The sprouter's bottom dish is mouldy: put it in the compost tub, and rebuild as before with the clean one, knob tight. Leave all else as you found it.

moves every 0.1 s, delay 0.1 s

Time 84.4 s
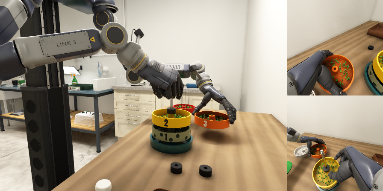C509 R519522386522581554593500463028t515517624i515576625m507543574r490540566l478539560e414501334 L564549414470588464424500564096t515525616i521383618m504384620r487388618l472393601e488508477

R500502503 L499503500
R501505507 L499509500
R503510511e506503505 L499515501
R505514513e507505507 L499520501
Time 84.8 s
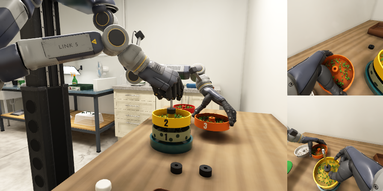C509 R519523388522581554593500463028t515517624i515576625m507543574r490540566l478539560e414502335 L564552414470588464424500564096t516525616i520383618m504384620r487388619l472393601e488509477

R504515513e506506509 L499519501
R503513511 L499516501
R501512508 L499511500t497497501r501506502
R500511505 L499506500
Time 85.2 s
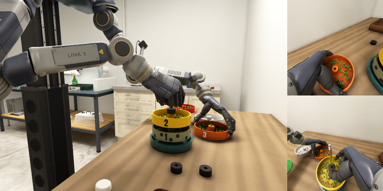C509 R521530393522581554593500463028t515517624i515576625m507543574r490540566l478539560e416504338 L564560414469588464424500564096t516525616i520383618m504384620r487388619l472393601e488508476

R500509503
R500507502
R500504501
R499501500
